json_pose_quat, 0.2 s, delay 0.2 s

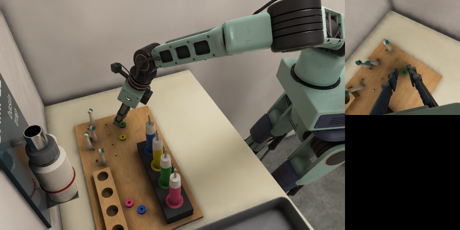R 661 6 56, 39 -17 -90, -40 -92 -1, 32. Base. Camera 557 667 721, -7 -70 -71, -99 10 0
{"arm": {"position": [0.661, 0.006, 0.056], "rotation": [0.042, 0.955, -0.200, 0.214], "gripper": 0.032}, "base": [0.000, 0.000, 0.000]}

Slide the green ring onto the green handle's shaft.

{"arm": {"position": [0.660, 0.005, 0.038]}}
